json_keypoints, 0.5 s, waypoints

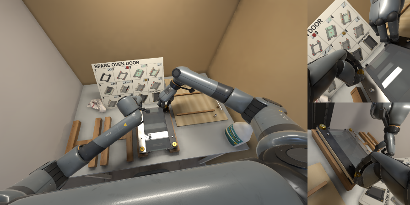R 509 -142 50, -1 -1 -100, -38 92 -1, 14, tips 16 32 123, 25 63 125, 6 61 124, -13 40 60. L 509 26 50, 0 1 -100, -98 21 0, 13, tips 17 -32 123, 25 -62 125, 6 -60 124, -13 -40 60. Base. Camera 121 -10 659, 57 -8 -82, -14 -99 0
{"right": {"points": [509.7, -141.3, 169.8, 515.5, -157.9, 49.9, 502.7, -126.7, 49.7], "thumb": [16.3, 31.8, 123.1], "index": [24.9, 62.5, 124.6], "middle": [5.6, 61.4, 124.0], "ring": [-13.3, 40.3, 60.2]}, "left": {"points": [508.0, 24.8, 170.2, 492.5, 29.1, 50.1, 524.5, 22.2, 50.2], "thumb": [16.9, -31.8, 123.0], "index": [24.9, -62.0, 124.5], "middle": [5.6, -59.9, 123.9], "ring": [-13.3, -40.4, 60.2]}, "base": [0.0, 0.0, 0.000]}

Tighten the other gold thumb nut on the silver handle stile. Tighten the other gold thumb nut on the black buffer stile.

{"right": {"points": [507.9, -140.8, 168.5, 501.6, -149.2, 48.6, 513.5, -133.1, 48.5], "thumb": [19.2, 49.8, 117.1], "index": [23.9, 53.0, 121.6], "middle": [5.6, 54.9, 121.0], "ring": [-13.3, 41.4, 57.3]}, "left": {"points": [508.7, 26.6, 169.7, 505.8, 36.3, 49.7, 512.1, 17.4, 49.7], "thumb": [19.0, -49.4, 116.7], "index": [23.9, -52.2, 121.5], "middle": [5.6, -51.5, 120.2], "ring": [-13.3, -41.4, 57.6]}}
